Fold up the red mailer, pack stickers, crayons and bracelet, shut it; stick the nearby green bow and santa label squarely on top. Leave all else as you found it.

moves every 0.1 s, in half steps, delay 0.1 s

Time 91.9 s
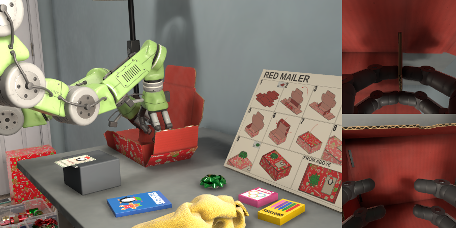C511 R482580603498599517456484588046t518465634i518527631m482526631r482474630e436545537 L478585642561573531455500590000t519509629i518494630m482494630r482506630e372560592

R513404483m500501500
R527432457503500504500e514444477 Le498504498
R540458428508498509500
R547478411510498512500
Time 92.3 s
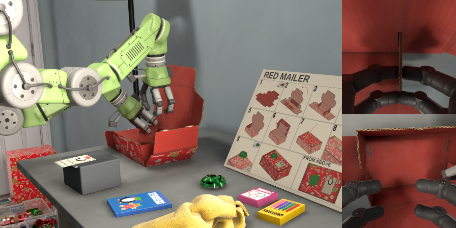C511 R486563597497598517456483588040t518472631i518528631m482527630r482473631e438533537 L478585642561573531456500590000t519509629i518494630m482494630r482506630e372561592

R551486408512500512500
R551492410512500512500
R549500410512500512500
R544522415525500516500
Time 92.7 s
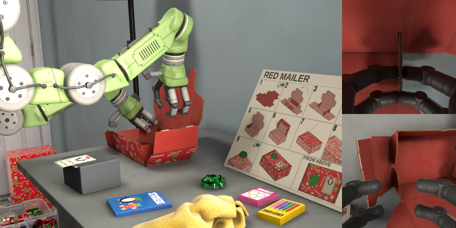C511 R496560578488596527457471586040t518472631i518528631m482527630r482473631e443530525 L478585642561573531456500590000t519509629i518494630m482494630r482506630e372561592

R541548420540500521500
R536566429545500523500
R532568440540500519500
R522570453529500515500
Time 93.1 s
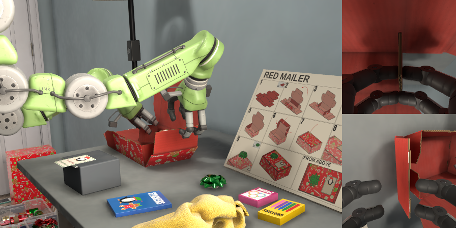C511 R503568565476585548462447576040t518472631i518528631m482527630r482473631e447535513 L478585642561573531456500590000t519509629i518494630m482494630r482506630e372561592

R515564469518500509500
R505540485509500503500
R501514496
hold
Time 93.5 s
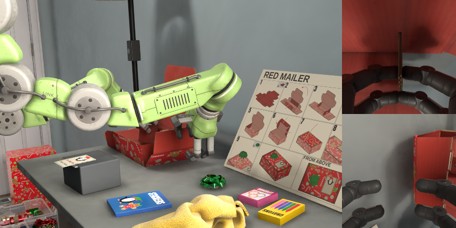C511 R506580558470574560467433566040t518472631i518528631m482527630r482473631e450541507 L478585642561573531455500590000t519509629i518494630m482494630r482506630e372561592

hold
hold
hold
R499500504
hold
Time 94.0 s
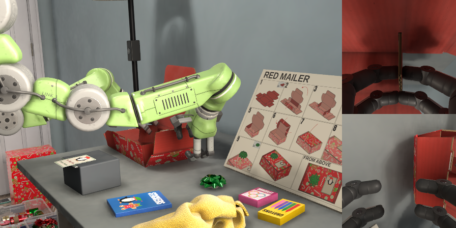C511 R506580558470574560467433566040t518472631i518528631m482527630r482473631e450541507 L478585642561573531455500590000t519509629i518494630m482494630r482506630e372561592

hold
R500500500
Lt500487493
hold
L494522499498500502500
L489524498
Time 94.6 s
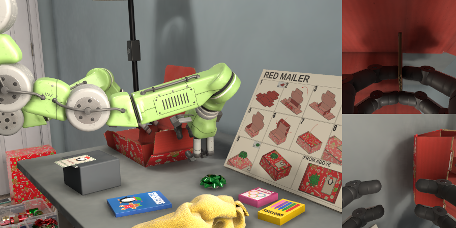C511 R506580558470574560467433566040t518472631i518528631m482527630r482473631e450541507 L478585642561573531455500590000t519509629i518494630m482494630r482506630e372561592

L487524496499498504500
L485526496
L483526497499498504500
L481526497
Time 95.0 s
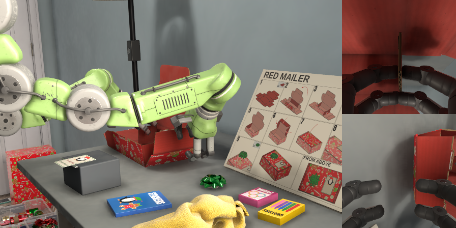C511 R506580558470574560467433566040t518472631i518528631m482527630r482473631e450541507 L477586642561573531455500589000t519508630i518494631m482495629r482505629e371561592

L485526496t500487490m500519487r500482488
hold
hold
hold
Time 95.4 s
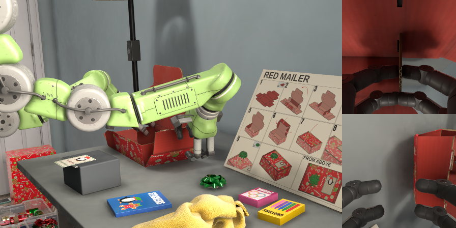C511 R506580558470574560467433566040t518472631i518528631m482527630r482473631e449541507 L475586641561572532454499589000t519508630i518494631m482494629r482504628e369561591

L492520501t499482484i500526477m500526480r500476482
R497502505 L494516501t499481482i500528473m500528477r500474479
R489514516500498500500 Lt499480482i500529473m500529477r500473479
R480526528500496500500 Lt501479481
R474520539502496502500
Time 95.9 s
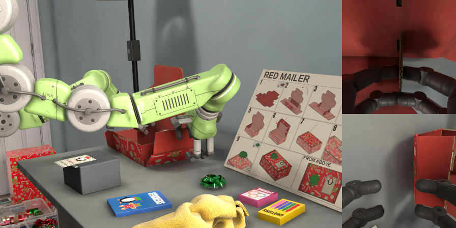C511 R506581559470574560466433566040t518472631i518528631m482527630r482473631e449542508 L475586641561572532454499589000t517508631i518495631m482494629r482504628e369561591

R473504545 Lr500472477
R474492547504500501500
R474488547504500501500 L492518501
R474488547505500503500 L492518501497498505500
